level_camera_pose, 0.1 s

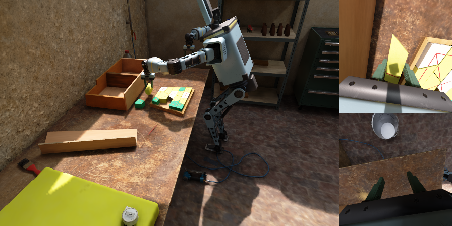R 175 876 2324, 0 100 0, 98 0 -22, 61. L -208 912 1755, 0 100 0, 98 1 -19, 44. Base. Camera 1007, -2 56 83, 100 3 0
R544719831500600500598500478061 L448728689500600500598501481044 B500500500

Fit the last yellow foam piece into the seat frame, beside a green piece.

L457721678500600500598500479044
